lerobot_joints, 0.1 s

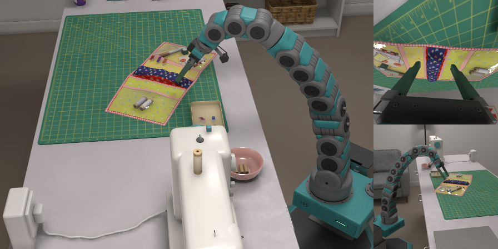R joints 78 5 -9 8 15 32 12, 329 -494 953, 16 -50 -85, 96 28 1, 80. Torso joints 214. Camera 1549 587 1975, -59 -52 -61, -65 76 -2
{"j1.pos": 77.9, "j2.pos": 5.1, "j3.pos": -8.6, "j4.pos": 8.5, "j5.pos": 14.7, "j6.pos": 32.4, "j7.pos": 11.6, "grip.pos": 100, "t1.pos": 214.1}

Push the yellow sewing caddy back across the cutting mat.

{"j1.pos": 76.5, "j2.pos": 5.3, "j3.pos": -7.1, "j4.pos": 8.0, "j5.pos": 16.0, "j6.pos": 32.2, "j7.pos": 13.9, "grip.pos": 87, "t1.pos": 214.2}
